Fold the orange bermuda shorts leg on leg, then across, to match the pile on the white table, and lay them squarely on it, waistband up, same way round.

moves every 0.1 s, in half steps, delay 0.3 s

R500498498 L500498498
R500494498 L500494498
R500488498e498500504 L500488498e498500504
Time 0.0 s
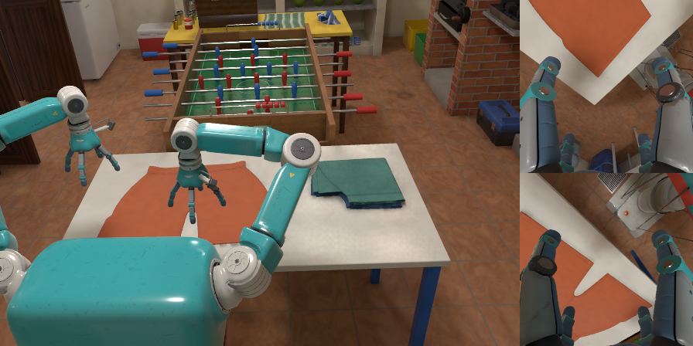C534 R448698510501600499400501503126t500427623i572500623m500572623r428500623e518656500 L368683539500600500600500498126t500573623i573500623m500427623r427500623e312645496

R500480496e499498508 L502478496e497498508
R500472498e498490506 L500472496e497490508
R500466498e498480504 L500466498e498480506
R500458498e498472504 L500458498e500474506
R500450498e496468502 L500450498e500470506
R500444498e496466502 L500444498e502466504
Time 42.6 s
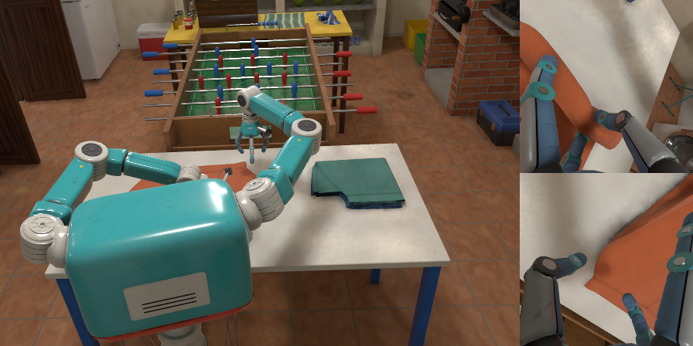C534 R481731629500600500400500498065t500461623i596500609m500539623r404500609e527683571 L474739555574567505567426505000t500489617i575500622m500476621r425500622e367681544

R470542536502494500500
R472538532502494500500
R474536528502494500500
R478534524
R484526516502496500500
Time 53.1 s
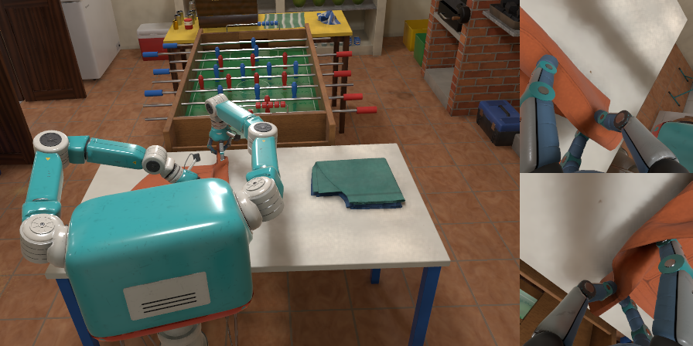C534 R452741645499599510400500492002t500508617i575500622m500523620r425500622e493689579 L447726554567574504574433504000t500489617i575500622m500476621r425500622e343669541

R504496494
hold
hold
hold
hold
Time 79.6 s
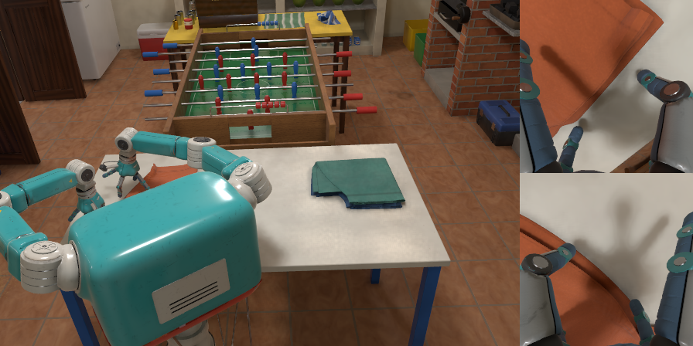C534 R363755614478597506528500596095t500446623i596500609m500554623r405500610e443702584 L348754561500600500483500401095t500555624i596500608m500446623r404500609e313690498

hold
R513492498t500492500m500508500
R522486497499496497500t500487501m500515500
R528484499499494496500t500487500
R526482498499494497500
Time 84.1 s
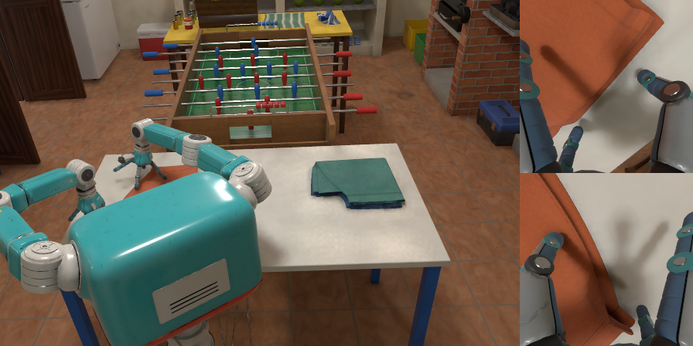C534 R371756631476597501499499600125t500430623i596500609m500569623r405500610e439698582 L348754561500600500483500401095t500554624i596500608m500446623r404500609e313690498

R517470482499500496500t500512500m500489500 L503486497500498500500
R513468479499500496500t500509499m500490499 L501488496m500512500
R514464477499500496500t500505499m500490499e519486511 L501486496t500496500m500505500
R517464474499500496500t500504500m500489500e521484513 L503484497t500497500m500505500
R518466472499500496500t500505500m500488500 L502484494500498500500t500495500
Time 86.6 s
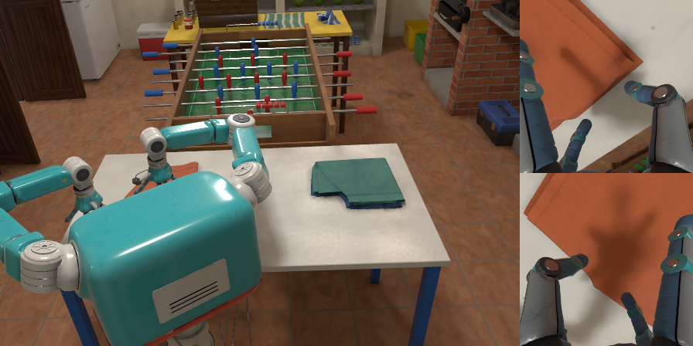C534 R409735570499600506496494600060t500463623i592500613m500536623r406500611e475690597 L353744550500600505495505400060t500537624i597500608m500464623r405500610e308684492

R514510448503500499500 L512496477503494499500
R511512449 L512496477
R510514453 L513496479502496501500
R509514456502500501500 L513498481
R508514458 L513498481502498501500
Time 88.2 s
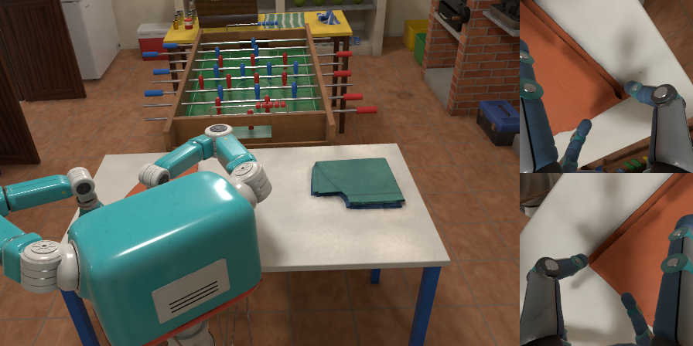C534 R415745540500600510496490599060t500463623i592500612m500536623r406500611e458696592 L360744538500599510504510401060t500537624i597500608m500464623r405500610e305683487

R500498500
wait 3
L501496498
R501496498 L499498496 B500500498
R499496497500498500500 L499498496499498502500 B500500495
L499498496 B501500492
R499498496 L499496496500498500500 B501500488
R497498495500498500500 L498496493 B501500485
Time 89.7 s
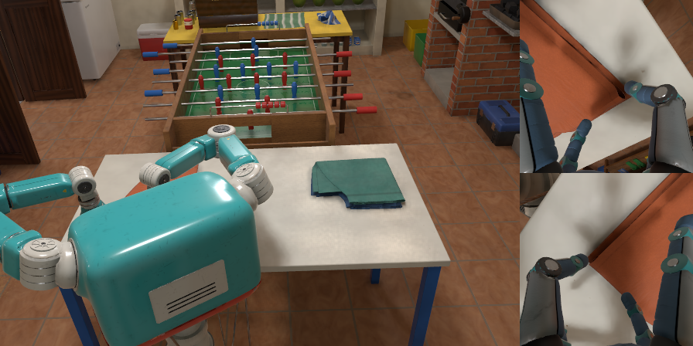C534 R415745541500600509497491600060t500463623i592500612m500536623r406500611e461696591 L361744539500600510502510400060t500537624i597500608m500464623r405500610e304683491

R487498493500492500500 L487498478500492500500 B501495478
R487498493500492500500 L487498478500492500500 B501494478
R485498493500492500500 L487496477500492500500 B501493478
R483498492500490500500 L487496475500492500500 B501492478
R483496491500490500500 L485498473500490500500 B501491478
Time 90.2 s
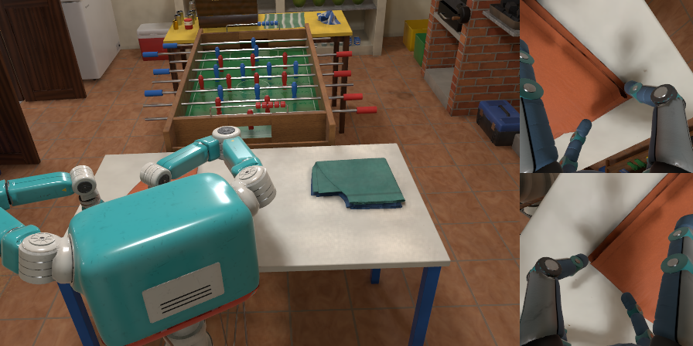C534 R416745541500600509499491600060t500463623i592500612m500536623r406500611e465696587 L361744539500600510501510400060t500537624i597500608m500464623r405500610e301682496

R483496491500490500500 L484498473500490500500 B500489479
R483498489500490500500 L484496471500490500500 B499488480
R485498490502490502500 L484496472500490500500e485494478 B499487479
R487498492502492502500 L487496474500490500500e488494481 B499486477
R487498493500492500500 L488498479500492500500e492492483 B498485479
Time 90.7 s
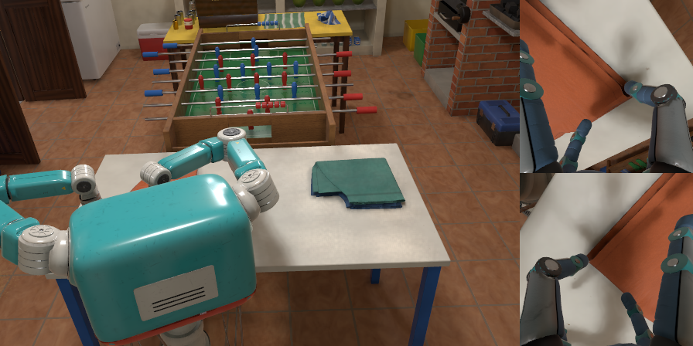C534 R416745541501600509499491600060t500463623i592500612m500536623r406500611e469695584 L361744540500600510501510400060t500537624i597500608m500464623r405500610e297682503

R487496491500490500500 L488498477500492500500e491494483 B498484480
R487496491500490500500 L488496475500492500500e491498483 B498483479
R488498493500492500500 L489496479500492502500e489504485 B498482482
R488498494500494500500 L489498478500492502500e488506486 B497481485
R488496492500494500500 L488498478500492500500e488502484 B497480487
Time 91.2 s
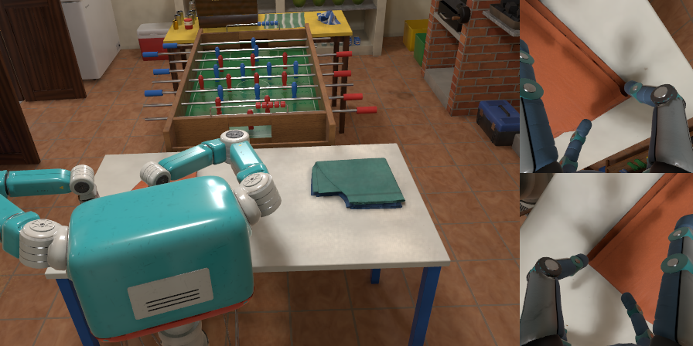C534 R415745541500600510498490600060t500463623i592500612m500536623r406500611e472695580 L361744540501599510501510401060t500537624i597500608m500464623r405500610e295679508

R490498492500494500500 L490498480500494500500e488496484 B497480486
R494500496500494500500e496500500 L494498486500496500500e494500490 B497479489
R494498496500494500500 L494496488500496500500 B497478492
R494494494 L494494488500496500500 B497478494
R496498494500498500500 L496500488500496500500
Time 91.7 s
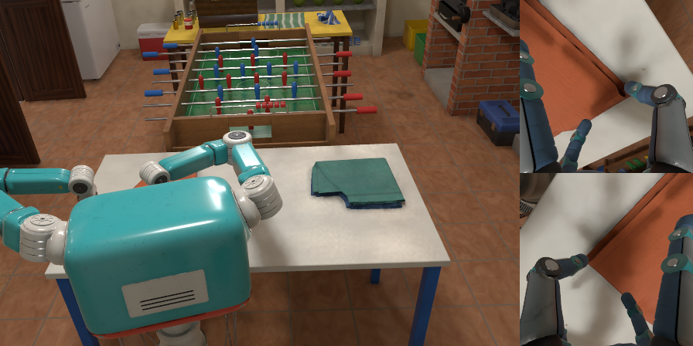C534 R415745541500600509498491600060t500463623i592500612m500536623r406500611e473695577 L360744539500599510502510401060t500537624i597500608m500464623r405500610e293679512

R496498498500496500500 L498498492500496500500
L498496492
hold
R500496498
hold
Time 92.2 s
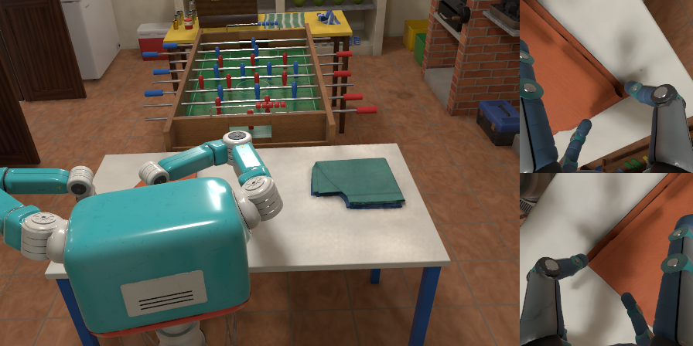C534 R414745541500600509495491599060t500463623i592500612m500536623r406500611e473694576 L360744538500599510504510401060t500537624i597500608m500464623r405500610e292679512

hold
hold
R502504498t500503499m500497499 L502504500t500497499m500504499 B500500500
R502512498t500512497i502500498m500484496r499500499 L502510500t500489497i497500502m500514496r501500500
R502518504t500504499i504500497m500494499r497500498 L502516504t500496499i499500501m500505499r499500499
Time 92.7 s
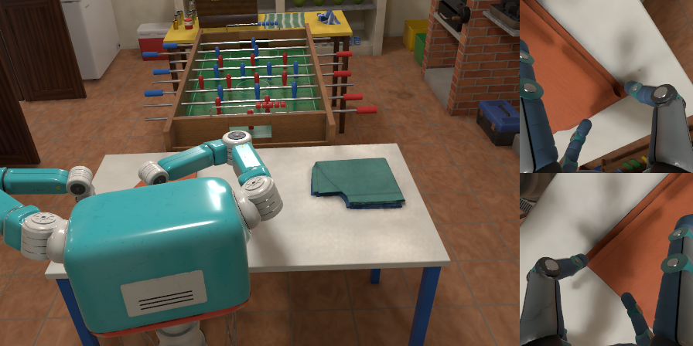C534 R414744541500600509495491599060t500463623i592500612m500536623r406500611e473694577 L359744538500600510505510401060t500537624i597500608m500464623r405500610e291679512

R506518496502502500500t500513497i502500498m500482495r499500499 L506516500t500489497i497500503m500515496r501500500
R508522496t500496501i506500495m500506502r497500497 L506520502502502500500t500503501i501500499m500495502r498500498
R504526502t500495502i503500497 L504526508i501500499r497500497
R504526502502500502500 L504524506t500506502r494500495
R504524498i503500497 L504522502502500502500i503500497
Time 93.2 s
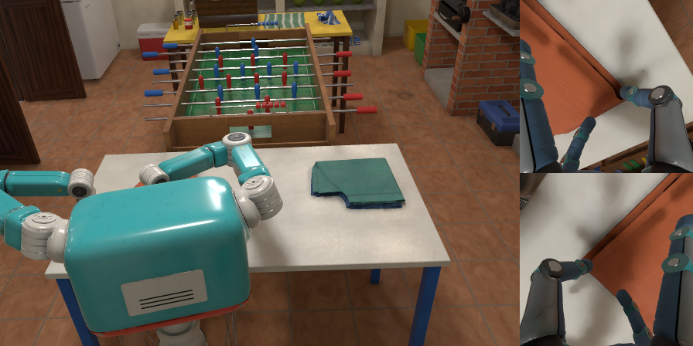C534 R414748542500600510495490599041t500472621i592500612m500526621r406500610e473697577 L359747539500599510505510401042t500529622i595500609m500473621r407500612e292681513

R502522498i503500497 L502522500r497500497
R502522500 L502520502m500499500r499500499
R502518500 L502516502i503500497r499500499
R502514500502500500500 L502512500r497500497
L502506500r497500497
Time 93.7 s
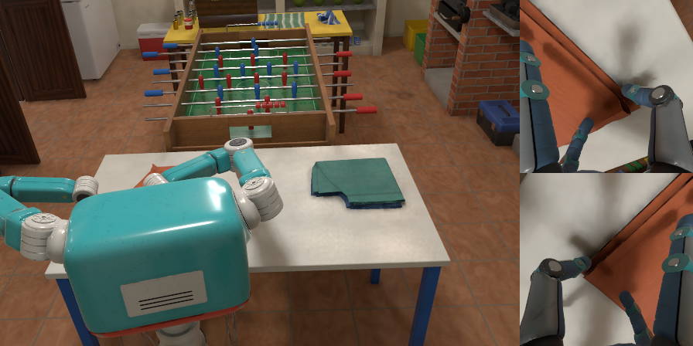C534 R415755542499599511496489599052t500467623i593500611m500533623r404500608e475701576 L360754540499599511504511401052t500533623i594500610m500468623r404500609e293686515

hold
hold
Lr498500498
Rt500499500
hold
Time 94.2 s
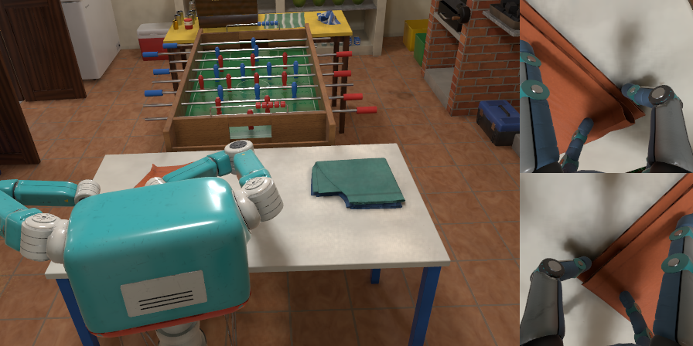C534 R415759542499599511496489599052t500467623i593500612m500533623r404500608e475703576 L361757541499599511504511401053t500533623i594500610m500467623r405500610e293689516

L502496498r497500497
R502500498
hold
Rt500499501
hold
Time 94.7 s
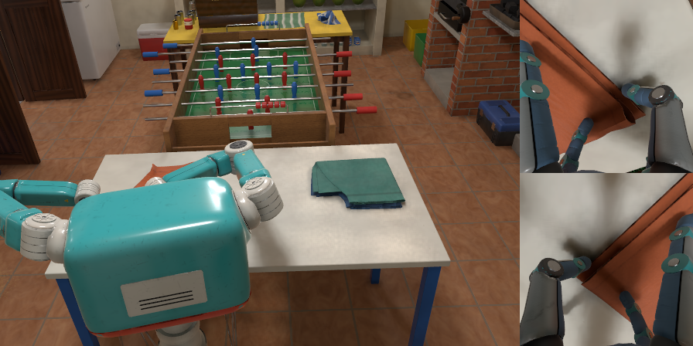C534 R415759542499599511496489599053t500467623i593500612m500533623r404500608e475703576 L361757541499599511504511401053t500533623i594500610m500467623r406500610e293689516

hold
R502502500t500504500m500496500 L502498500t500495500i502500498m500505500r498500498
L502500500
R502504500t500505500m500496500 Lt500495500m500505500
Rt500505500m500496500 L500500498t500495500m500505500
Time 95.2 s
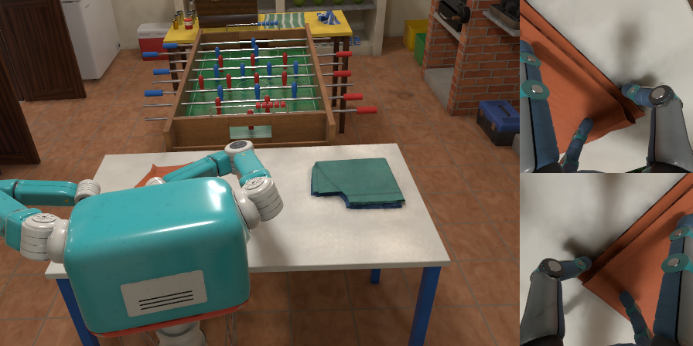C534 R415759542499599511496489599052t500467623i593500612m500533623r404500608e475703576 L361757541499599511504511401053t500533623i594500610m500467623r406500610e293689516

Rm500496500 Lt500495500m500505500
Rt500504500m500496500 Lt500495500m500505500
Rt500504500m500496500 Lt500495500m500505500
Rm500496500 Lt500495500m500505500
Rt500504500m500496500 Lt500495500m500505500
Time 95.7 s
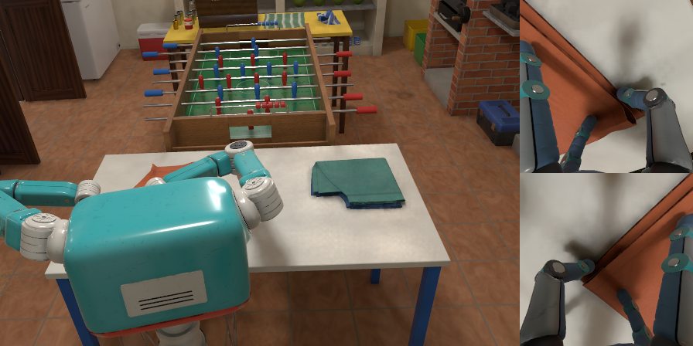C534 R415759542499599511496489599042t500473623i593500612m500528623r404500608e475703576 L361758541499599511504511401038t500525623i594500611m500474623r406500611e293689516

Rm500495500 L502498498t500495500m500506500
Rt500504501m500495500 Lt500495500m500506500
R500502500m500495500 Lt500494500m500506500
Rt500504501m500495500 Lt500494499m500507499
R502504502t500505500m500494500 Lt500494500m500508499
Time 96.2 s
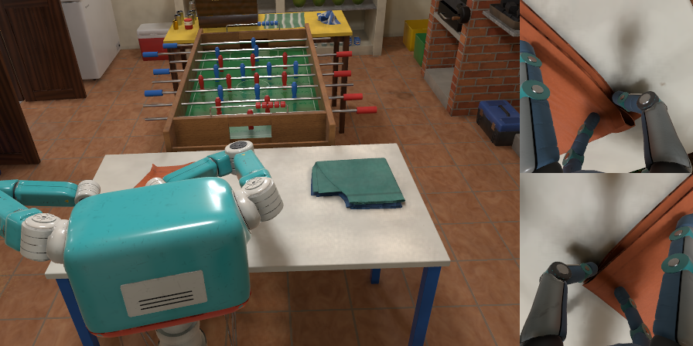C534 R415759542499599511496489599032t500477623i593500612m500523623r404500608e475703576 L361758541499599511504511401026t500518623i594500611m500479624r406500611e293689516

Rt500505500m500494500 Lt500494500m500508499
Rt500506500m500493499 Lt500494500m500508499
Rt500506500m500497499 L500500498t500493499m500503498
Rt500506500 Lt500493499
Rt500505500 Lt500493499
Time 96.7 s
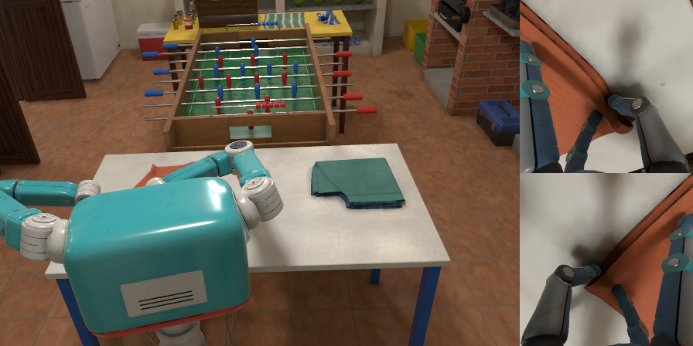C534 R415759542499599511496489599023t500482623i593500612m500519624r404500608e475703576 L361757541499599511504511401013t500511624i594500611m500484625r406500611e294689516

Rt500506500 Lt500494499
Rt500506499 Lt500492496m500512495
Rt500506499 Lt500480485i500500499m500531480r500500499
Rt500506499 Lt500471472i498500502m500543460r503500502
Lt500470469i495500504m500545453r505500504
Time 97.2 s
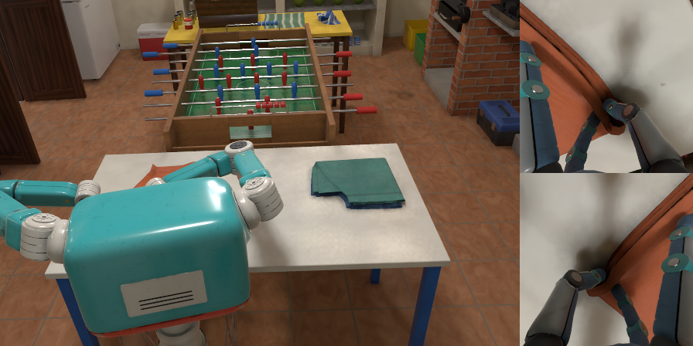C534 R415759542499599512496488599014t500490624i593500612m500517624r404500608e475703576 L361758541500599511504511401006t500504624i594500611m500484624r406500611e293689516

Rt500506500 Li495500504r504500503
R502502498t500506500 Li495500503m500544454r503500502
Rt500509494i503500497m500486494r501500501 Li496500503
Rt500522482i501500499m500466478r504500503 Li497500502
Rt500531469i498500501m500455459r505500504 Li496500503r499500499
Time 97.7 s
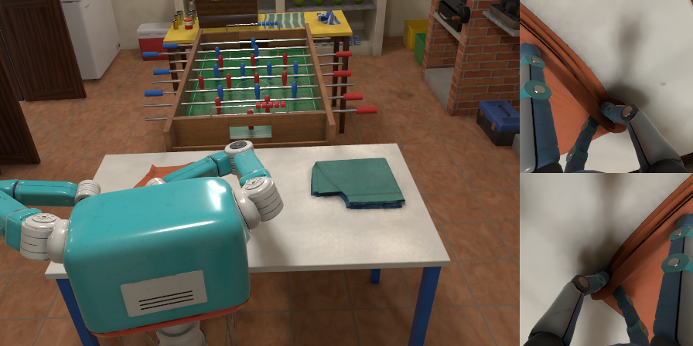C534 R415759542499599512496488599008t500496624i593500612m500518624r404500608e475703576 L361757541500599511504511401001t500500621i589500614m500486623r413500616e293689516

Rt500531468i496500503m500456455r505500504 Li498500501
Rt500530469i496500503m500456456r505500504
Ri497500502m500456457r505500504 Lr497500498
Rr506500504
Rt500530470r506500504
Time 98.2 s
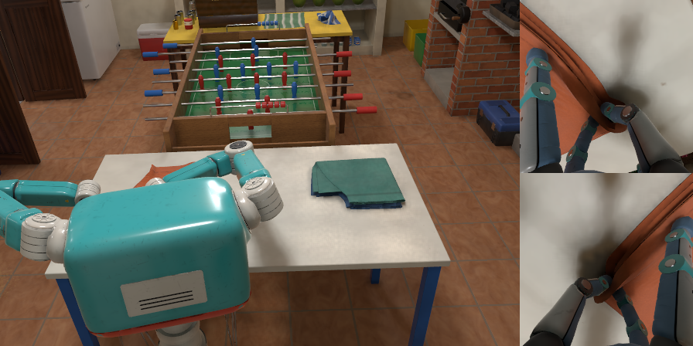C534 R415759542499599512496488599002t500501622i589500615m500516622r408500612e475703576 L361757541500599511504511401001t500500621i584500618m500486623r418500620e293689516

Ri501500499r506500504
Ri501500499r506500503 Li504500497
R502500496r506500503 L500498498
R502492498496500498500r506500503 L500490500498498500500
R502482500494500498500r505500502 L500480502496498500500
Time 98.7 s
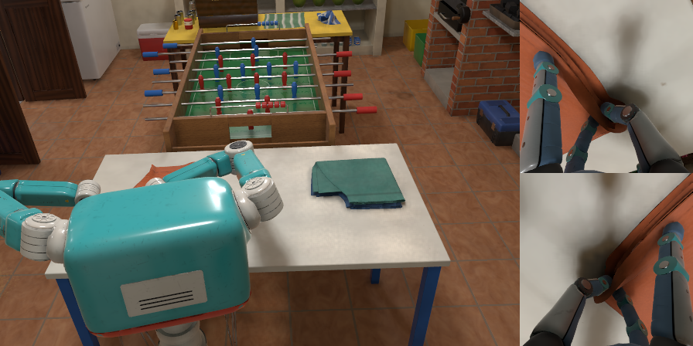C534 R415759542499599512496488599002t500501622i583500619m500516622r416500618e475703576 L361757541500599511504511401001t500500621i580500620m500486623r418500620e293689516

R502472504494500500500 L500470504494500500500
R502466506494500500500r502500501 L500466508494500500500
R502464508492500500500 L500464510492500500500
R502464510490500500500 L500464512492500500500
R502464514488500498500 L500464512488500500500
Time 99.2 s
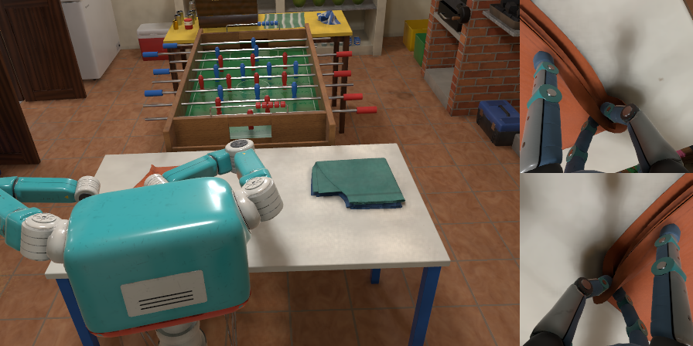C534 R415756543499600509496491600001t500501622i581500620m500515622r424500621e476702576 L361754542500600509504509400000t500500621i580500620m500486623r418500619e294687516

R500464516486500498500 L500464514486500498500
R500466518486500500500 L500468516486500498500
R500468518486500500500 L500470518488500500500e514482514
R500472518488500498500 L500472518488500500500
R500476516488500500500 L498476516488500500500
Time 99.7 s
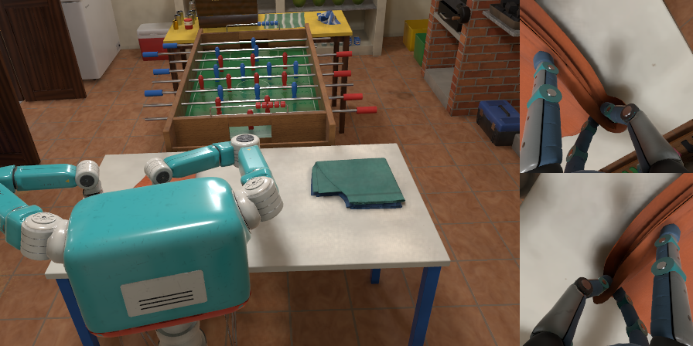C534 R415747546500600499496501600001t500500622i581500620m500515622r425500622e480698578 L361745545500600499504499400000t500500621i580500620m500486623r418500619e295682518

R500480514490500500500 L500480514490500500500
R502484510492500500500 L502484510494500500500
R502490506
R500496500 L500496500
hold
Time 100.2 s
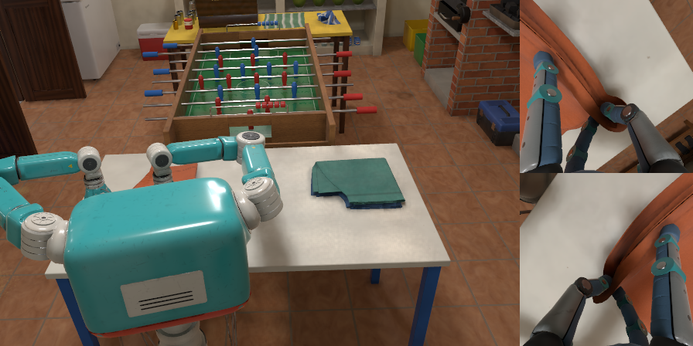C534 R415741551500599487496513599001t500500622i581500620m500515622r425500622e483696578 L361739550501599488504487401000t500500621i580500620m500486623r418500619e298678521

hold
hold
R502488504 L500488504498500500500
R500480510 L498480510
R500476516 L500476516
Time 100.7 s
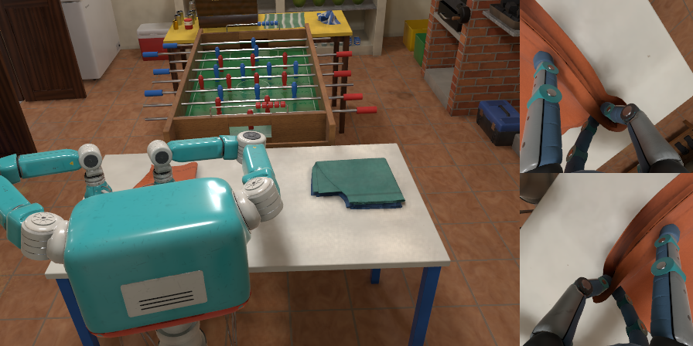C534 R415740552500599486496514599001t500500622i581500620m500515622r425500622e483696578 L361738551501599487504487401000t500500621i580500620m500486623r418500619e298678521

R502474518498500498500 L500476518
R503472520 L501474520
R501472522498500500500 L501474522498500500500
R501472524 L501472526
R501474526498500500500 L499472528498500500500
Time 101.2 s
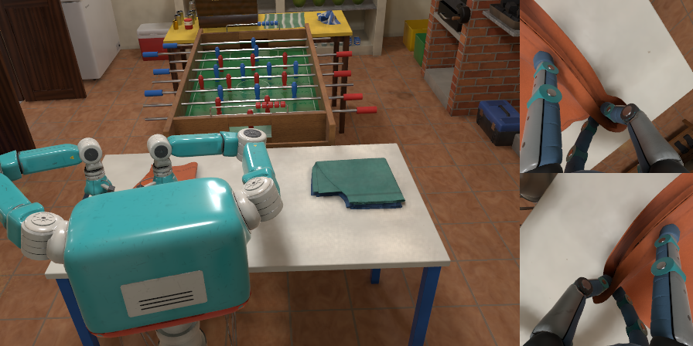C534 R415736555501599485496515599001t500500622i581500620m500515622r425500622e484694579 L360734554501599486504486401000t500500621i580500620m500486623r417500619e300676522

R501474528 L499474530
R501476530498500500500 L499478532498500502500
R501478534e502484500 L501480536
R501482538e506474500 L501482538
R501484540502500500500e506468500 L499484540502500500500
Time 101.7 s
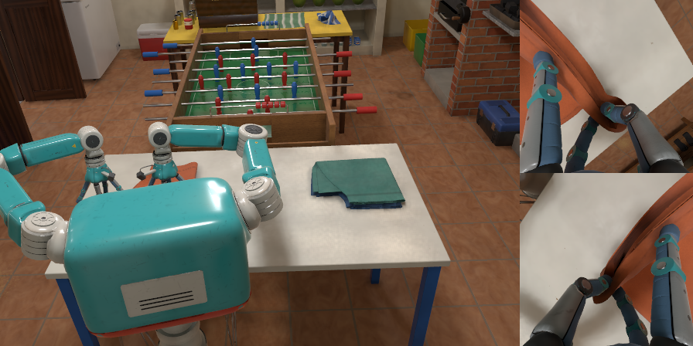C534 R414729563501599483496517599001t500500622i581500620m500515622r425500622e484690579 L360728562501599484504484401000t500500621i580500620m500486623r417500619e303674525

R499484542504500500500e500474498 L499486542e525496519
R499484544 L499486544504500500500e527494521
R501486546504500502500 L501486546
R501492546 L499494546504500500500
R501492548504500500500 L499494550504500502500
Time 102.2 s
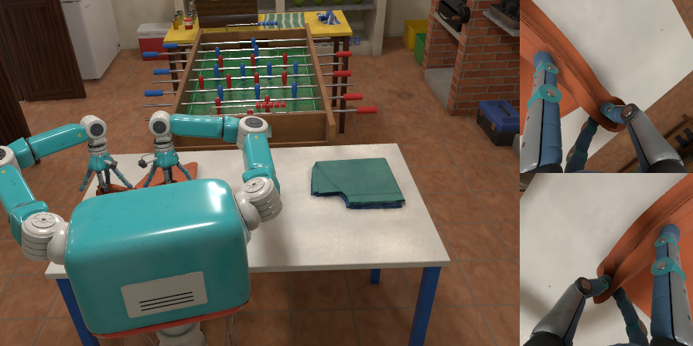C534 R414725574501599484496516599001t500500622i581500620m500515622r425500622e485683579 L360724573501599483504483402000t500500621i581500620m500486623r417500619e309673530

R501496548508500500500 L499496548508500502500
R501502548510500500500 L499500548512500502500
R499506550512500500500 L499506550512500502500
R499510550512500500500 L499512550512500500500
R501514548512500502500 L499516548512500500500
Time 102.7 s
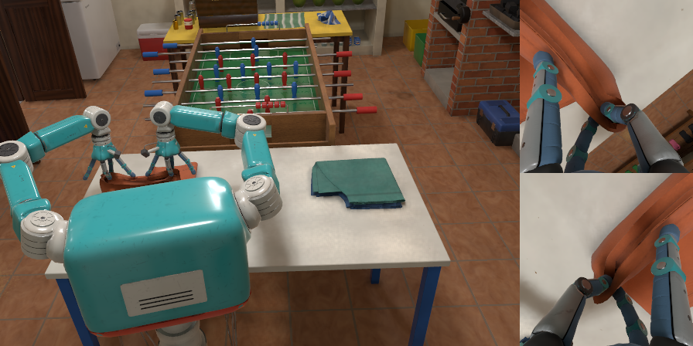C534 R414724587500599487496513599001t500500622i581500620m500515622r425500622e484681578 L360722586500599487504487401000t500500621i581500620m500486623r417500619e315673535

R501518546512500502500 L499518546512502502500
R501520546512500502500 L501518544512502502500
R501520544512500500500 L501520544512500502500
R501520540510500500500 L499522540510498500500
R501522536510500502500 L499522536510500500500
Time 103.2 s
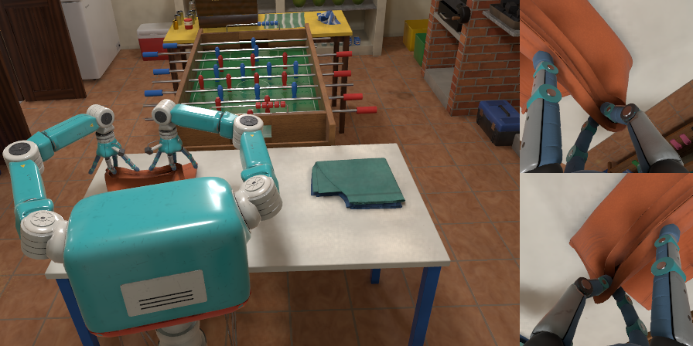C534 R413728601500600498496502600001t500500622i581500620m500515622r425500622e482682578 L359726600500600498504498400000t500500621i581500620m500486623r417500619e322676539

R501526534508500502500 L499526532510500500500
R501530532508500500500 L501530530508500502500
R501532528508500500500 L499532528506500502500
R501532526506500500500 L501532526506500500500
R501530524506500500500 L501530522506500500500
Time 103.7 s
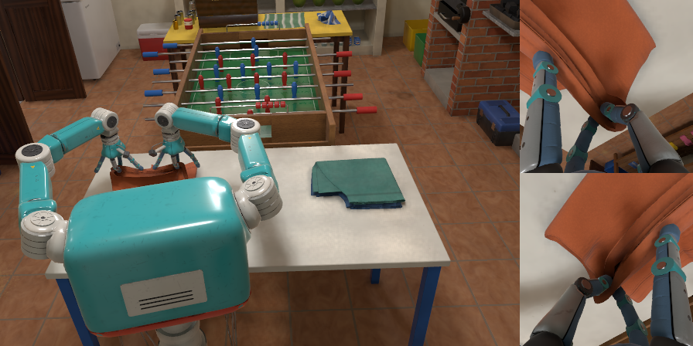C534 R413735613499600506496494600001t500500622i581500620m500515622r425500622e479685578 L359733612500600507504507400000t500500621i581500620m500486623r417500619e327680543

R501528522506500500500 L499528520508500500500
R500528518506500502500 L500526518
R502524514 L500524514504500502500
R502514508502500500500 L502514506
L500502498502500500500
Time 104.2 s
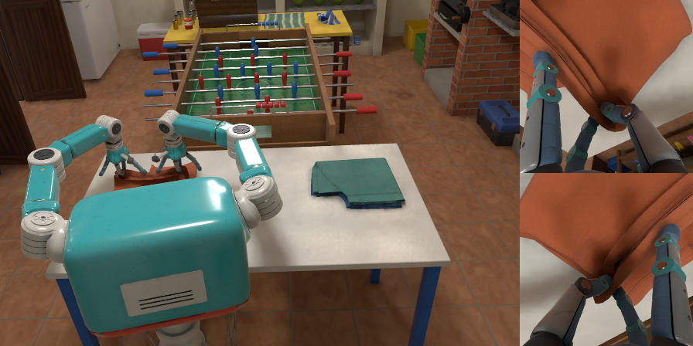C534 R413744621500599512496488599001t500500622i581500620m500515623r425500622e476690578 L359743620500599512504512401000t500500621i581500620m500486623r417500619e333686545

Lt500472471
hold
hold
hold
R502494496
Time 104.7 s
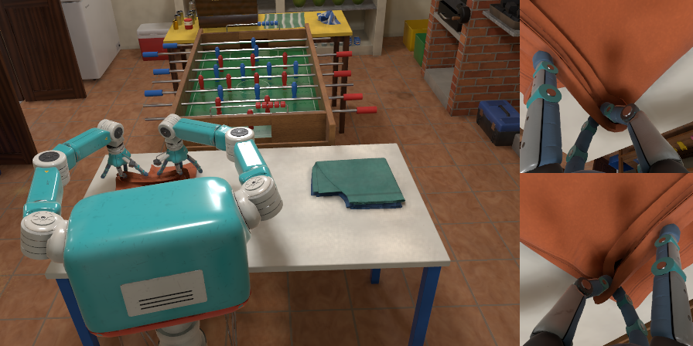C534 R413748623500599513496487599002t500500622i581500620m500515623r425500622e475692577 L358746622499599514504514401000t500500621i581500620m500486623r417500619e335688546

L500494494
hold
hold
hold
R502500498502500500500 L500502498
R502504500 L500506500502500500500
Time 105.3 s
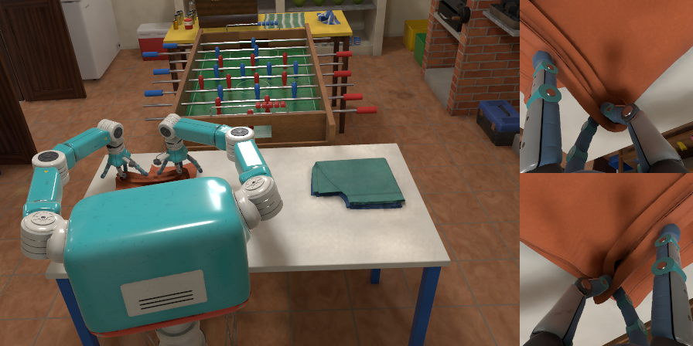C534 R413747623499599513496487599002t500500622i581500620m500515623r425500622e475692577 L358746622500599514504514401000t500500621i581500620m500486623r417500619e334688546

R502506500502500500500 L502512502504500500500
R502508500504500500500 L500514502
R502508502 L500514502502500502500
R502508502504500502500 L500514502504500502500
R502506502 L500512502
R502504500502500500500 L500508500502500500500
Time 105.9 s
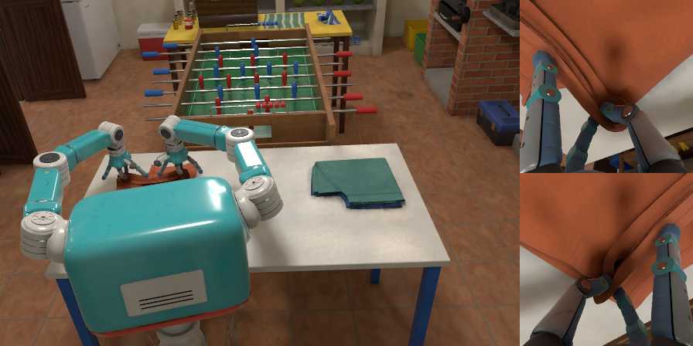C534 R413749623500599515496485599002t500500622i581500620m500515623r425500622e475692577 L358749623500599515504515401000t500500621i581500620m500486623r417500619e335690546

hold
R502498498
hold
hold
L500498496
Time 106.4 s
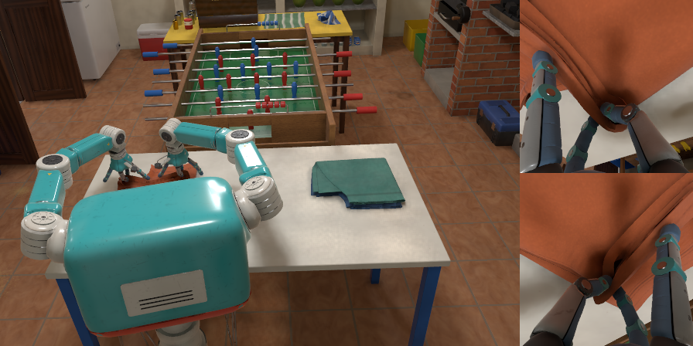C534 R413752625499599517496483598002t500500622i581500620m500515623r425500622e476694577 L359752624499599517504517402000t500500621i581500620m500486623r417500619e336692546

hold
hold
hold
R502496496502500500500t500527472i502500498m500458460r499500500 L500496494502500500500t500474474i502500498m500542458r497500498
R502494494504500500500t500510488i509500494m500473480r492500496 L500494494504500500500t500491489i509500494m500527479r496500497
